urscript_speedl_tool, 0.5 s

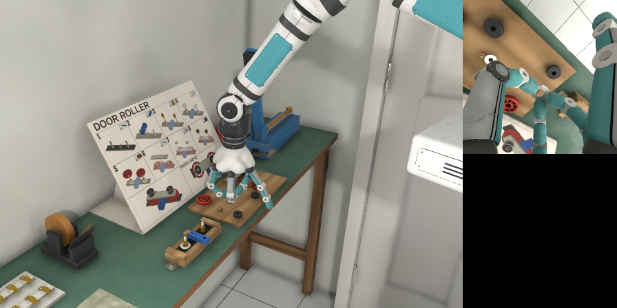R 11 615 996, 0 100 0, -69 0 -73, 18, tips 0 -17 133, 95 -31 142, 9 14 133, -10 14 132, -100 -32 140. Camera 665, 0 44 90, 100 -1 0

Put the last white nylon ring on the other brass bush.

speedl(in_tool([0.031, 0.172, -0.015, 0.00, 0.00, 1.64]), a=5)
rq_move(251)
set_thumb([0.000, 0.000, 0.000])
set_index([0.000, 0.000, 0.000])
set_middle([0.000, 0.000, 0.000])
set_ring([0.000, 0.000, 0.000])
set_little([0.000, 0.000, 0.000])
